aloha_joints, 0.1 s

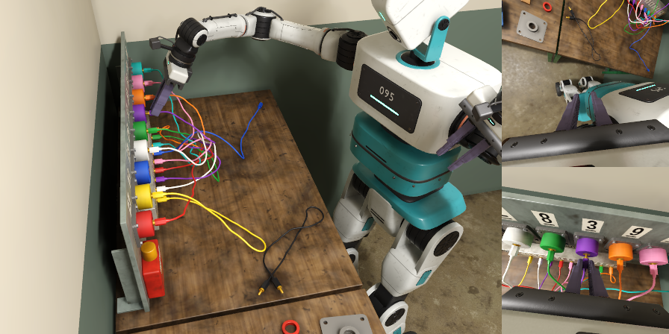R joints 91 65 -76 90 70 -82 42, 591 -448 216, 48 -15 -86, -30 -95 0, 14. L joints 133 86 -69 138 154 -101 77, 163 222 339, 4 -41 -91, 4 -91 41, 28. Torso joints 385. Base. Camera 896 660 953, -37 -66 -65, -87 49 0
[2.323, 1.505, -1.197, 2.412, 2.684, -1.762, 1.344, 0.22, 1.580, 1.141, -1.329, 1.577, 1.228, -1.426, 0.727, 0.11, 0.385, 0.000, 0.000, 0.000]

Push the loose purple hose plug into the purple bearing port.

[2.321, 1.503, -1.198, 2.411, 2.682, -1.761, 1.343, 0.22, 1.577, 1.138, -1.329, 1.570, 1.220, -1.414, 0.726, 0.00, 0.385, 0.000, 0.000, 0.000]
